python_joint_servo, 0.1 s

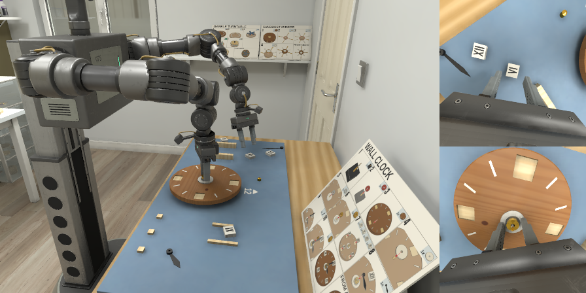R joints 93 14 -109 101 -71 -1 153, 486 -106 65, 0 0 -100, -40 92 0, 34. L joints 98 26 -124 89 -41 3 -74, 622 172 71, 23 -25 -94, -75 -67 0, 46. Torso joints 753. Camera 655 -991 566, -12 91 -40, 99 13 0
right.servo_j([1.615, 0.247, -1.904, 1.766, -1.247, -0.020, 2.668])
right.gripper.move(0.034)
left.servo_j([1.712, 0.447, -2.162, 1.548, -0.708, 0.044, -1.283])
left.gripper.move(0.046)
torso.move(0.753)

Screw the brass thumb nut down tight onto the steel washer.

right.servo_j([1.637, 0.239, -1.940, 1.769, -1.212, -0.006, 2.223])
